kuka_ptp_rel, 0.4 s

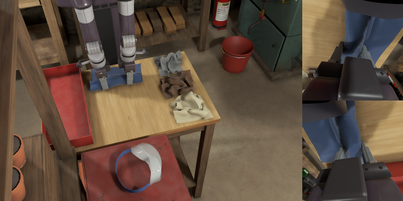R joints -15 78 -10 101 19 11 -94, 448 -70 821, -1 7 -100, 100 0 -1, 52. L joints -18 65 18 84 19 13 -90, 445 50 819, 0 -7 -100, -100 0 0, 54. Torso joints 821. Base. Camera 1568 -89 1874, -66 15 -74, 25 97 -3

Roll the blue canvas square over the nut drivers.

R: PTP_REL {A1 0.06, A2 0.02, A3 0.00, A4 -0.04, A5 -0.04, A6 0.02, A7 -0.02}
R: GRIP(50.2)
L: PTP_REL {A1 0.03, A2 0.16, A3 -0.16, A4 -0.16, A5 -0.28, A6 0.19, A7 0.21}
L: GRIP(52.1)
